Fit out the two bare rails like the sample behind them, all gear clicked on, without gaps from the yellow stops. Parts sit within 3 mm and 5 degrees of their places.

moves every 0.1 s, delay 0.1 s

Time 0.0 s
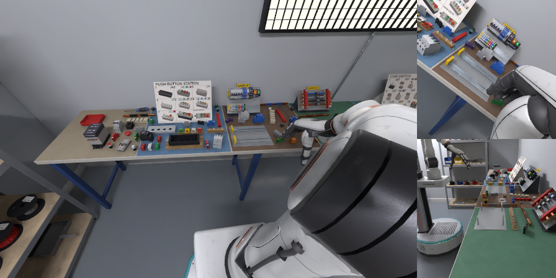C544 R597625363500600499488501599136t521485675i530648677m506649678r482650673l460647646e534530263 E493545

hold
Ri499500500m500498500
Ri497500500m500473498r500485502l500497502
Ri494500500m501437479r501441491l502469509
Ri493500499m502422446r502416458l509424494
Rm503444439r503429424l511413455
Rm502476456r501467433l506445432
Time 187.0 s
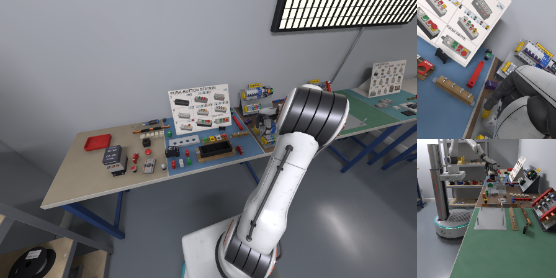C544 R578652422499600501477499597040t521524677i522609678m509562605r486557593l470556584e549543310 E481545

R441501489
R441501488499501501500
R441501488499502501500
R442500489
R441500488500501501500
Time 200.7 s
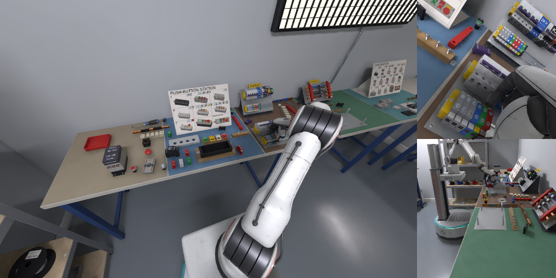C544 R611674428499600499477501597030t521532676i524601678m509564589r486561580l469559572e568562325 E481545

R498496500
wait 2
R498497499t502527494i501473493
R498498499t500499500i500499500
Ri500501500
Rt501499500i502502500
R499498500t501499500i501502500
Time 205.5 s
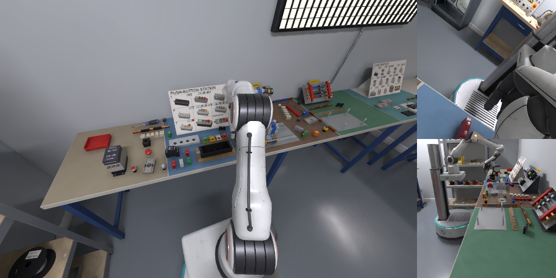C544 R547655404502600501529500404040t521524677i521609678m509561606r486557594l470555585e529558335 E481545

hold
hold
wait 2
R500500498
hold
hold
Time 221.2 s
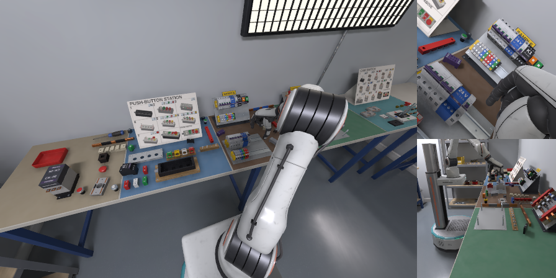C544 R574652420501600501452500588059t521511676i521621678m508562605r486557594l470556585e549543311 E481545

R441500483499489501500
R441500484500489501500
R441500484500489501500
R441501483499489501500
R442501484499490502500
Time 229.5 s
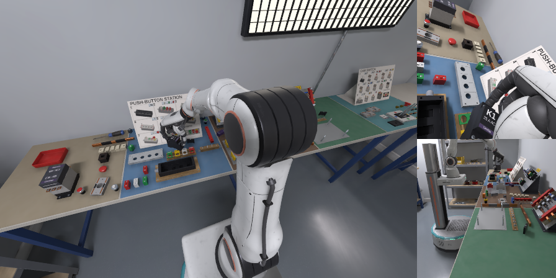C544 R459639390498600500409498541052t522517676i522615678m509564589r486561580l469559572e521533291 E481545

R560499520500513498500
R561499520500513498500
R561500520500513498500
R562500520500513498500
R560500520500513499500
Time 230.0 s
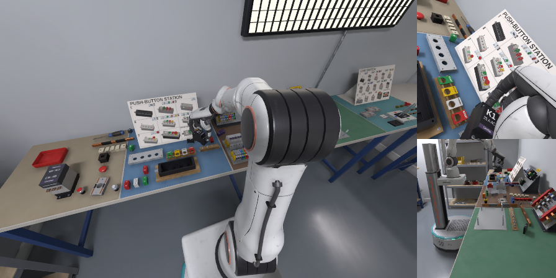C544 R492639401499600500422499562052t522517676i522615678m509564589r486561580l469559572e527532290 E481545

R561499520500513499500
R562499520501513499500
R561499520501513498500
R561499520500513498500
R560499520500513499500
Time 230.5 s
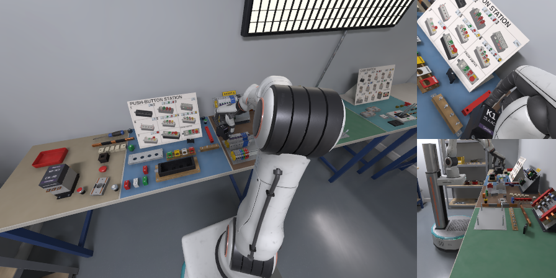C544 R525639412499600500439499579052t522517676i522615678m509564589r486561580l469559572e532534295 E481545

R560499520500513499500
R560499520501513498500
R560500520501513498500
R560500520501514499500
R552511518501512499500
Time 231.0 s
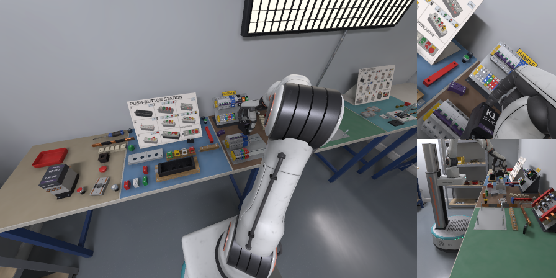C544 R558640423499600500460500592052t522517676i522615678m509564589r486561580l469559572e541538305 E481545

R541530514501509498500
R524543508501505498500
R510544503501502499500
R502532500501501499500
R499514499
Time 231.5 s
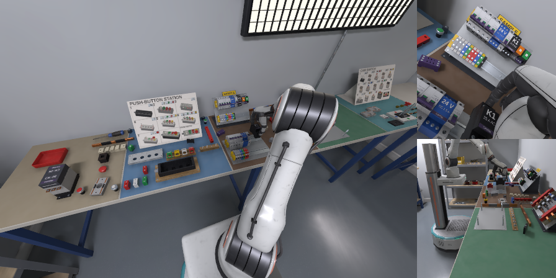C544 R576656429499600500473500596052t522517676i522615678m509564589r486561580l469559572e549546315 E481545

R498501499
hold
hold
hold
hold
R499498499
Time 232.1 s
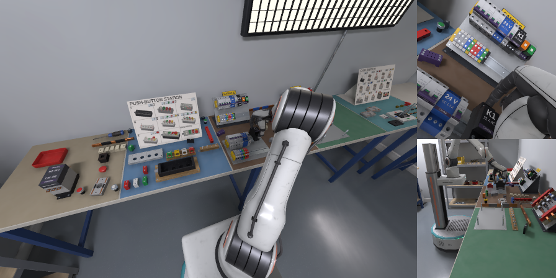C544 R576660429500600500474500597052t522517676i522615678m509564589r486561580l469559572e550546316 E481545

hold
R499499499
R499499499
Rt502512499
R498499499t502514499i500487499m500499501
R493505499t502523498i501479498m500499502r500499501
R487512498501499499500t502526497i502475497m500500501r499500500
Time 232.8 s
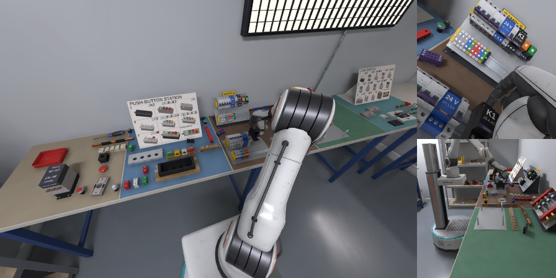C544 R575660429500600500474500597051t523517676i521615678m509564589r486561580l469559572e550546317 E481545

R487516498t501527496i502474496
R491515498t501527496i503473496
R495511498m500500499
R497507498
R498504499
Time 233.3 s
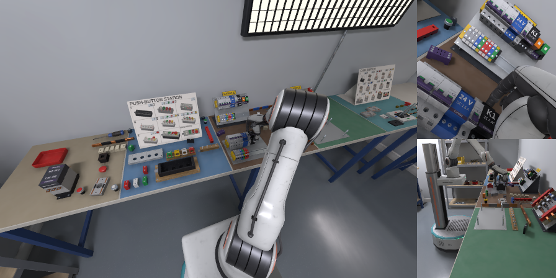C544 R571668429501600501473499596050t523518677i521615678m509564589r485561580l469559573e549547318 E481545

R498505499
R498503500
hold
hold
R499506499t503542492i504461492m500500501
R499510499t504554487i506450487
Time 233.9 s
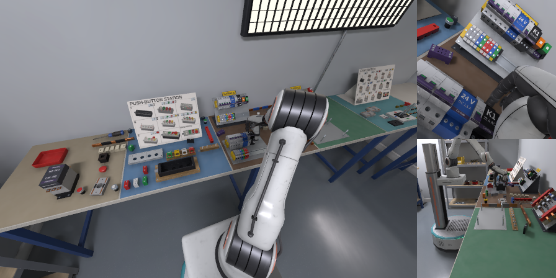C544 R570669429501600501473499596051t522517676i521614678m509564589r485561580l469559573e549548319 E481545

R499514499t504555486i506449486
R499517499
R498518499m500500499
R498518500
hold
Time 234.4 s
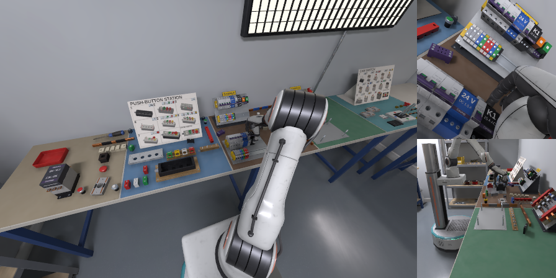C544 R571670430501600501473499596050t522518676i521613678m509564590r485561580l469559573e549548321 E481545

hold
R499509500
R500501500
R500497500
R500494500
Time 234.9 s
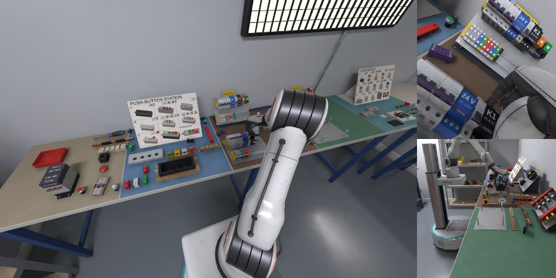C544 R571669429501600500473500596050t522518676i521613678m509564589r485561580l469559573e549548320 E481545

hold
R500494500
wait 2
R500496500t501529496i502473496
Rt499500500i500499500
R500497499t500499500i500501500
Rt500499500i500502500
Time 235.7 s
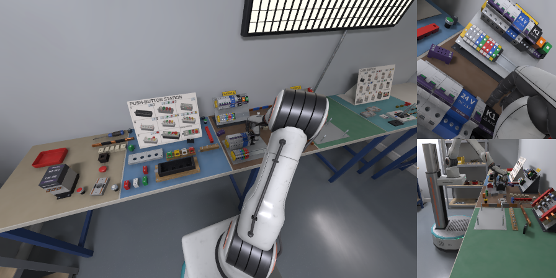C544 R571669429501600501473500596051t522516677i521614678m509564589r485561580l469559573e549548319 E481545

Rt500499500i500502500
R499497498t500499500i500502500
R499493498t500493499i500508500m500499506r500497504l500499502
R499488498t499495500m500499508r501496505l501497508
R500482498t499498500i500504500m500499508r501496506l500499506
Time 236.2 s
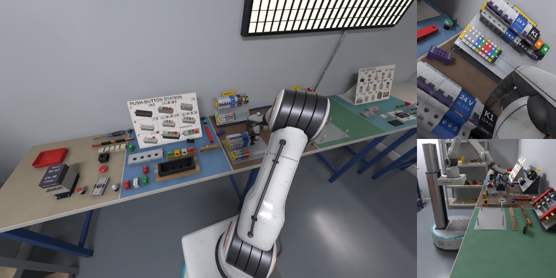C544 R571667429501600501473499596057t522512677i521618678m509564590r485560581l469559573e548547318 E481545

R500477499m500500509r500499508l501499503
R500476499499500501500t500502500i500499500m500499508l501500502
R499480499t500502500m500499506r500501505l501500502
R500488499i500499500r500500503l500500502
Rm500500501r500500503l500500502
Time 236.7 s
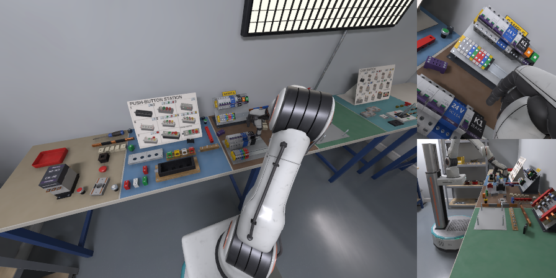C544 R571657429500600501473499596060t521510677i521622678m509562604r486557591l469557580e547544314 E481545

Rm500500501l500500502
Rl501500502
R502499499500499500500t500503500i500497500l501499503
R517499498500495500500t500508500i500491500
R534499497500490500500t500512500i500488500
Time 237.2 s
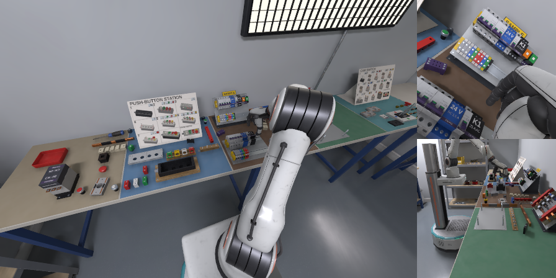C544 R571656429500600500473500596058t521512677i521621678m509562605r486557594l470556583e547544314 E481545

R547500497500487500500t500512500i501488500m500500499r500500498l500500499
R554500497500485500500t500499500i500499500m500501500r500500499l501500500
R557499496500484500500t500501500i500499500
R556499496500484500500t501512498i501486498m500500499r500500499l500500499
R548500497500486500500t502530495i503470494m500500495r500500496l500500496
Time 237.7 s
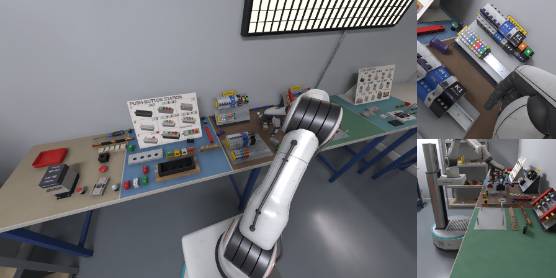C544 R596656428500600500449500586044t522520677i521610678m509562605r486557593l470556584e562555321 E481545

R538500497500489500500t500503500i500499500m500500501r500500501l500500501
R522499498500494500500t499489502i499514502l500500502
Rm500500503r500500503
Ri499508501m500500501
hold
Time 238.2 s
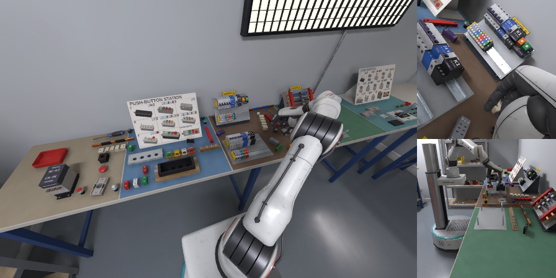C544 R613656427499600501435499576038t522526677i522607678m509562605r486557594l469556585e574569327 E481545

R499501499
R497512497
R494524495
R494532495
R496533497
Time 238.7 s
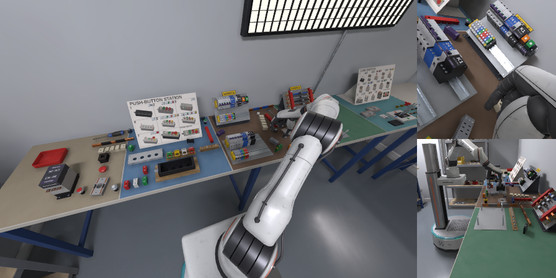C544 R612661426500600500436499577041t521524677i521609678m509562606r486557594l469556585e574569327 E481545

R498529498
R499521499
R499510499
hold
hold
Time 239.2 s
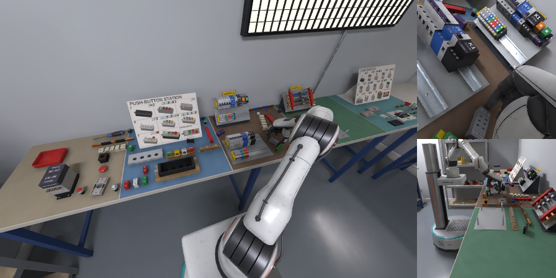C544 R611675425500600500436500577041t521524677i521609678m509562606r486557594l469556585e575573329 E481545

hold
hold
Rt500508500i500495500
hold
Rt500508500i500495500
Rt500501500i500499500
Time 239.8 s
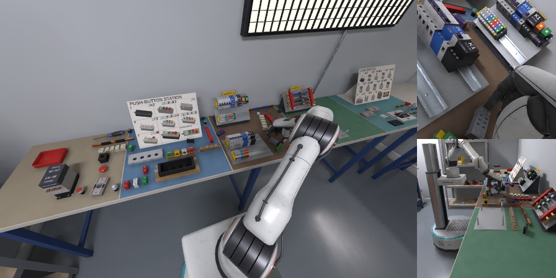C544 R611675425500600501436499577034t521529677i521606678m509562606r486557594l469556585e575572329 E481545

Rt500505499i500494499m500500499r500500499l501500499
Rt501508498i501490498m500499495r500500496l501500496
Rt501511498i501488498
Rm500500495r500500496l501501496
Rt500511498m500500495r500500496l501501496
Rr500500496
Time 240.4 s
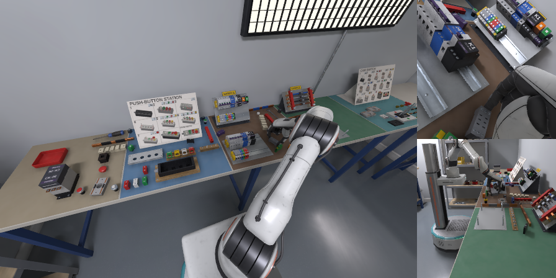C544 R611675425500600501436499577031t522530677i521604678m509561601r486557590l470556581e575572329 E481545

Rm500500496r500501496l500501497
Rt501511498m500500496r500501496l500501497
hold
R500489499m500500496r499501496l500501497
R499470498
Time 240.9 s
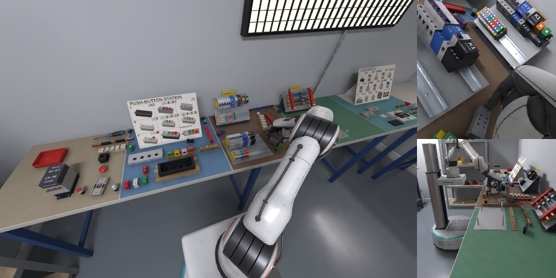C544 R611675425500600501436499577031t521530676i521605678m509562594r487557584l470558576e575572329 E481545

R495453499500502500500m500501497r499501497l500501497
R488446501499505500500m500502498r500502498l500501498
R474454505499511500500
R456470509500518500500
R446494510500522500500m500501499r499502499
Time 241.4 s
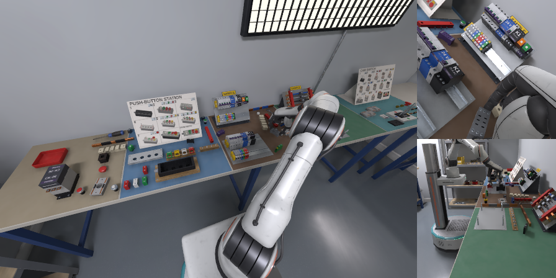C544 R605653427500600500443500582032t521530676i521605678m509563590r486559580l469560572e567560323 E481545

R445512511500523500500
R459526508500517500500
R479534504501509500500
R493529501
R498515499501501500500
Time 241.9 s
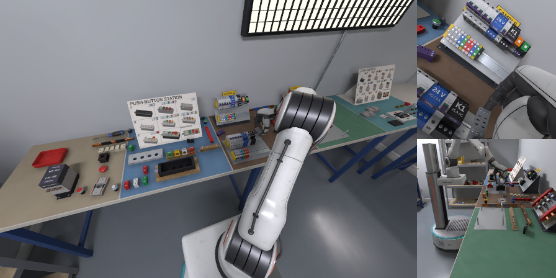C544 R583660432500600500473500596033t521530676i521605678m509564589r485561579l469560572e554550320 E481545

hold
hold
hold
hold
R501509499497499512500
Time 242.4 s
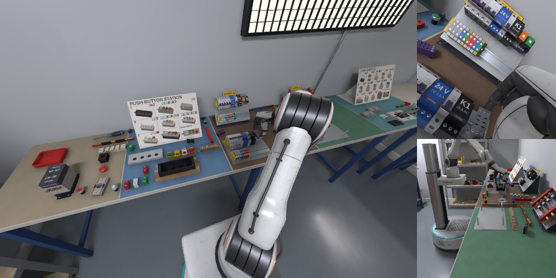C544 R582664432500600500474500596033t521530676i521605678m509564589r485561579l469560572e554551321 E481545

R502519499495499524500
R504524499495500522500
R502520499497500514500
R500510499
R500502499
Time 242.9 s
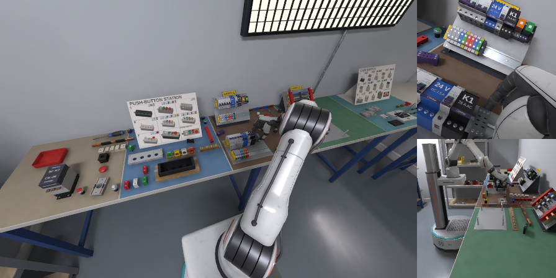C544 R581673431472596493473499596033t521530676i521605678m509564589r485561579l469560572e564563329 E481545

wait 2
Rt500508499i501492499
Rt500503500i500497500
Rt500499500i500501500
Rt500499500i500501500
Rt500498500i500502500
Rt500498500i500502500
Rt500497500i500503500
Rt500496500i500502500m500499503r500499502l500499502
Rm500499508
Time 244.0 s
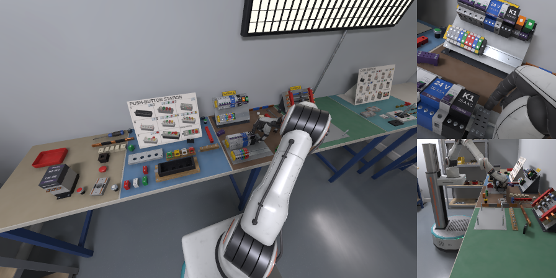C544 R582674431471595493473498596038t522527677i521608678m509564589r485561579l469560572e565564329 E481545

Rm500499508r500497509l501497507
Rm500500509r500498506l502496506
Rm500499508l501498507
Rm500499507r501498505l501499506
Rl500501504
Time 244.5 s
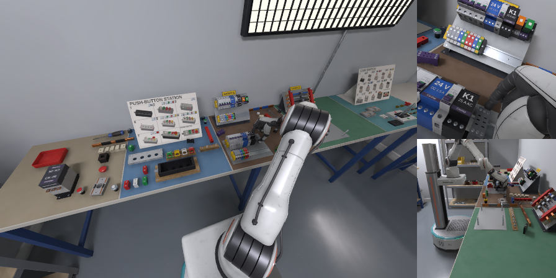C544 R582674431471595493473498596041t522524677i521609678m509563601r486558587l469555580e565564329 E481545

Rm500500502r500499504l501500503
R499499499r500501502
R498500498501500495500r499501502
R496501498503500489500r500501502
R494500498503501487500
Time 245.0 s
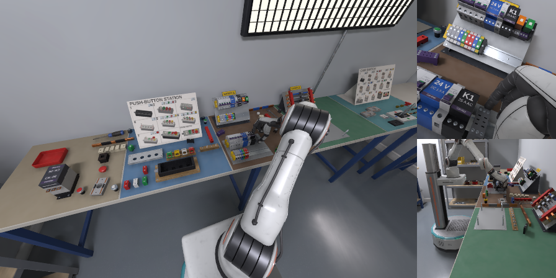C544 R582675431473596494473499596040t522524677i521609678m509562605r486557592l470556585e564563329 E481545

R495501498503501486500
R496501499503500486500
R495501499503500488500
R497500499502500493500
hold
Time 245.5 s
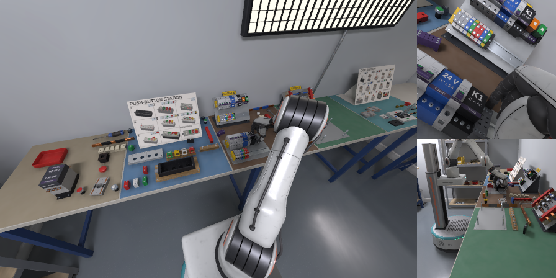C544 R581676432497600500474500597040t522524677i521609678m509562605r486557594l470556585e556555325 E481545

R500499498500500499500
hold
R499499499
Rt500504500i500497500
R500499500t500506500i500495500
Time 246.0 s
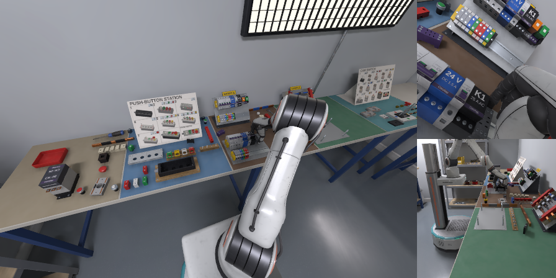C544 R581676431500600500474500597040t522524677i521609678m509562605r486557594l470556585e555554324 E481545

R500499501i500495500
Rt500505500i500495500
Rt499500500i500495500
Ri500499500
R499499499t500505499i500497499r500500499l500500499
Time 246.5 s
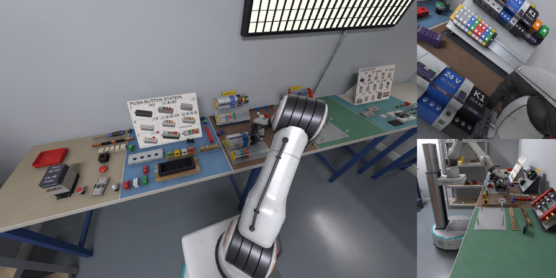C544 R581676432500600500474500597034t522527677i521604678m509562605r486557594l470556585e555554325 E481545

Rt501511499i501493499m500500496r500500496l500500497
Rt501514498i501490498l501500496
Rm500500495r500500496l501501496
Rt501512498m500500495r500500496l501501496
R500498499r500500496
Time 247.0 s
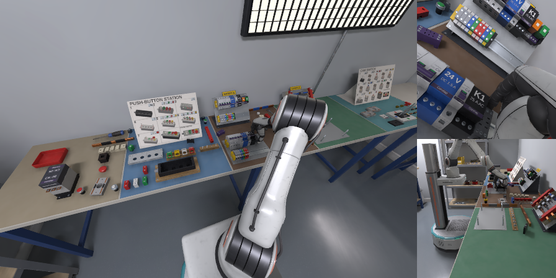C544 R581676432500600500474500597033t521528677i521602678m509562601r486557590l470556581e555554325 E481545

R501493500m500500496r499501496l501501497
R502487500m500500496r499501496l500501497
R502484500
R502486499m500500496r500501496l500501497
R501491499m500500496l500501497
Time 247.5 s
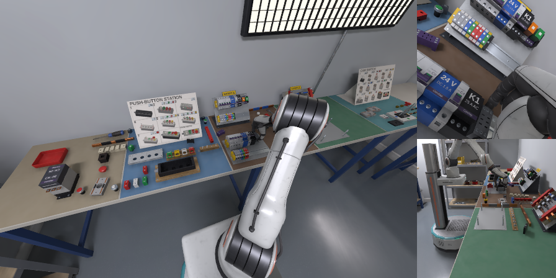C544 R582672432500600500474500597033t522529677i521603678m509562594r486558584l470558576e555553323 E481545

R500496499
Rm500501497r500502498l500501498
hold
R498500499t501513498i501487498m500501500r499502499
R494507497500500501500t502522496i503480496r499501500l501500501
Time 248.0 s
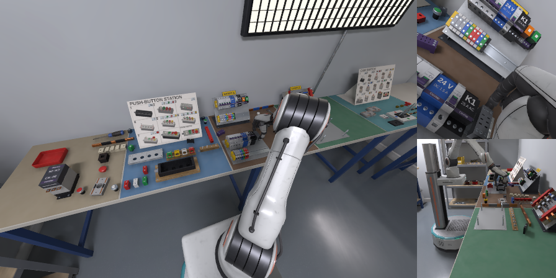C544 R582670432500600500474500597033t522529677i521603678m509563589r486560580l469559572e554552323 E481545

R491513496t502525495i503476495
R493512497t502526494i503475494r500501500
R497507498500501500500m500500499l500500499
R498505498t502526494r500501499
R497505498
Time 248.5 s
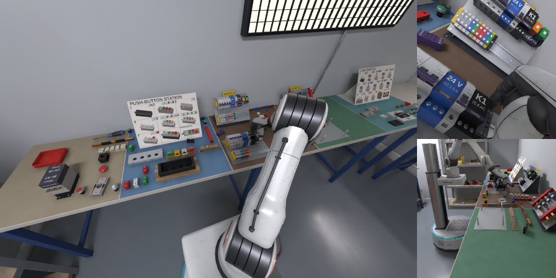C544 R579675431499600500474500597032t522530677i521602678m509564590r486561580l469559573e554553324 E481545

hold
hold
R499505499t503531492i505470492m500500501l501500501
R499509499t504547485i507455485r500500501
R499512499t505551482i508452482
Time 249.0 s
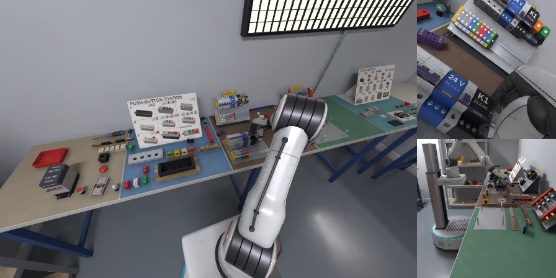C544 R579676431499600500475500597032t522529676i522602677m509563589r486561579l469559572e554554324 E481545

R498514499t505552482i507452482r499500500
R499515499m500500499
R499516499r500500499l500500499
hold
hold
R498508499
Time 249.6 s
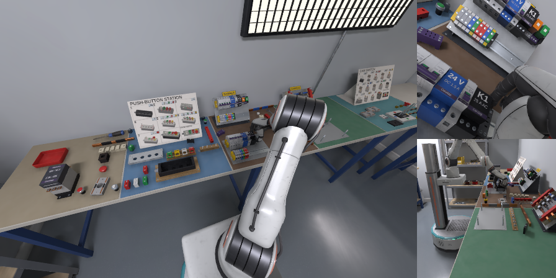C544 R580677432500600500475499597031t523530676i524602677m509563589r486561580l468559572e555554325 E481545

R499502499
R499498500
R499496500
R499495500
hold
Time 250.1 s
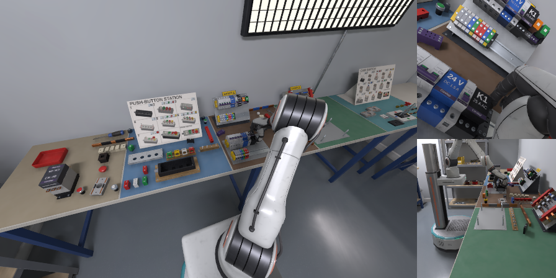C544 R579676431499600500475500597031t523530677i524602678m509563589r486561579l468559572e554553324 E481545

hold
R499497499
R499499499
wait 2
R499500499t501527494i501474494
Rt500499500i500499500
R499501499i500501500
Rt500499500i501501500
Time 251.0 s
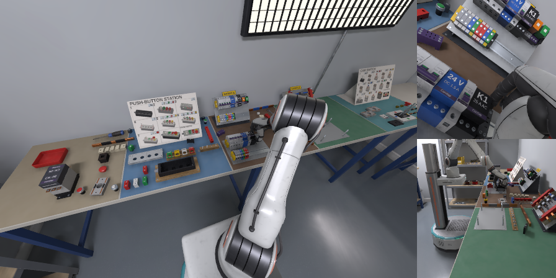C544 R579676431499600500475500597033t523529677i522602678m509563589r486561579l468559572e554554324 E481545

Rt500499500i501502500
R500499499t500498500i501502500
R500493499t500493500i500507500m500499506r500500504l501498504
R500486499t499494500i498507500m500499508r500499506
R500472499t499497500i498504500m500501510r500495507l501497508
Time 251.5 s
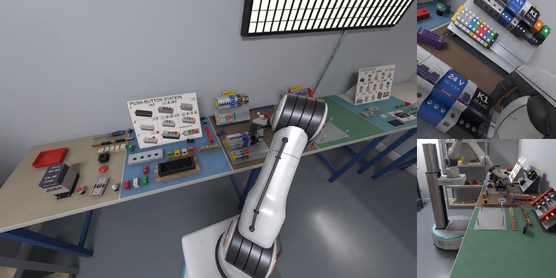C544 R579676431499600500475500597039t523525677i524607678m509563590r486561580l468559573e554553324 E481545

R499460499t499501500i498499500m500500509r500497508l500499505
R499449499t499502500m500499508r500501505l501499503
R496446499500501500500r500501505l501500502
R485453502500508500500r500500503l501500502
R472468504499516501500m500500501l500500502
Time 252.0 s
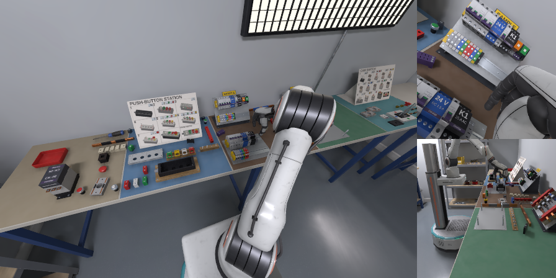C544 R579654431499600501475499597041t521523677i521609678m509562604r486559591l469556580e550546316 E481545

R468481505499518500500r500499502l500500503
R472492505500517500500
R474499504500515500500
R475500504500515500500l501499501
R475498504500515499500
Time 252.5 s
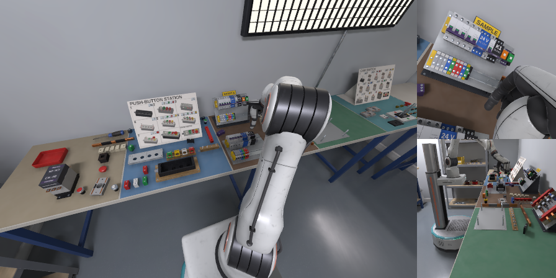C544 R565645434499600500506500600041t521523677i521609678m509562605r486557594l469556584e540540310 E481545

R475499504500514500500
R475499504500514500500
R476499504500514500500
R475499504500514500500
R472500505500517499500
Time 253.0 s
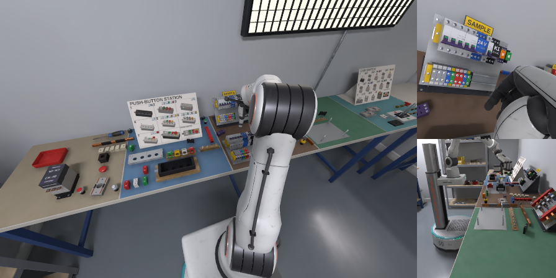C544 R551644437499600500533500594041t521523677i521609678m509562605r486557594l470555585e533539309 E481545

R469499506500519499500
R466499507500521500500
R460504508499524500500
R455510509499527499500
R467522506499520499500
